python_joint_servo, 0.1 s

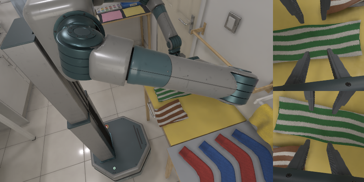R joints 72 23 -114 96 66 -50 -7, 541 -43 858, 5 20 -98, 100 -1 5, 46. L joints 77 23 -121 96 69 -45 -7, 541 59 860, 4 -20 -98, -100 1 -5, 47. Torso joints 906. Base. Camera 132 -585 1641, 12 63 -77, 95 -30 -9
right.servo_j([1.258, 0.399, -1.994, 1.668, 1.155, -0.878, -0.114])
right.gripper.move(0.046)
left.servo_j([1.337, 0.398, -2.113, 1.682, 1.203, -0.781, -0.123])
left.gripper.move(0.047)
torso.move(0.906)
base.move(0.000, 0.000, 0.000)

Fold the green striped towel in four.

right.servo_j([1.243, 0.325, -1.967, 1.484, 1.301, -0.859, -0.277])
left.servo_j([1.327, 0.397, -2.103, 1.536, 1.373, -0.753, -0.340])
